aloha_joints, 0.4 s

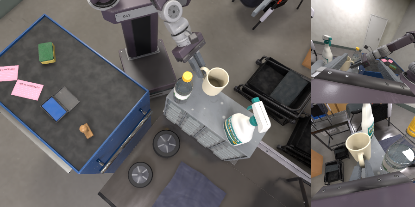R joints -31 26 108 107 -2 75, 530 88 1145, 62 34 -71, 48 -88 0, 14. L joints 50 17 106 68 101 53, 401 226 1339, 45 -87 -21, -88 -47 2, 110. Torso joints 772. Camera 820 -190 1917, -28 9 -96, 29 96 1
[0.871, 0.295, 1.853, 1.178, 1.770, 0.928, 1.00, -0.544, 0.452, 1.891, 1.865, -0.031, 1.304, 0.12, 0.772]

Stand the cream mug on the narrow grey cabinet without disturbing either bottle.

[0.871, 0.294, 1.855, 1.178, 1.771, 0.927, 1.00, -0.664, 0.635, 1.664, 1.818, -0.315, 1.611, 0.00, 0.772]
